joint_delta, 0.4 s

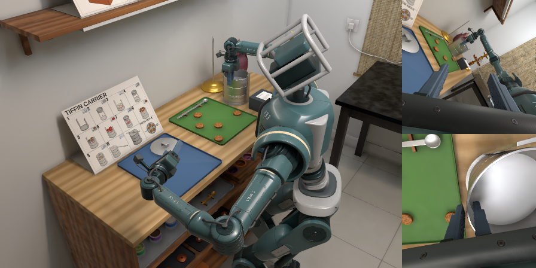R joints 117 82 -115 78 -87 93 10, 407 -574 139, 0 0 -100, -25 -97 0, 16. L joints 50 71 -53 101 -12 62 -44, 429 194 245, 3 -100 0, -70 -2 71, 68. Torso joints 327. Base. Camera -11 1172 1050, 26 -78 -57, -95 -30 -3

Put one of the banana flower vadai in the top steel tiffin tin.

R517497518499496535497500 B500500500
